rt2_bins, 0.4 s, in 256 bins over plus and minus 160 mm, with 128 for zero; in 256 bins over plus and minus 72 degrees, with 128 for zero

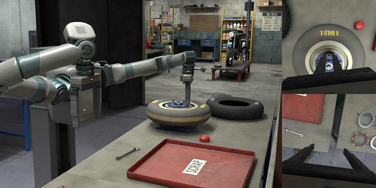R 392 -447 1011, 0 0 -100, 0 -100 0, 128. L 536 392 915, 0 0 -100, 17 -99 0, 22. Base. Camera 1064 -1474 1354, -40 90 -20, 91 40 0

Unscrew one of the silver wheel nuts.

0 128 128 128 128 128 128 0 128 128 128 128 128 115 250 128 128 128
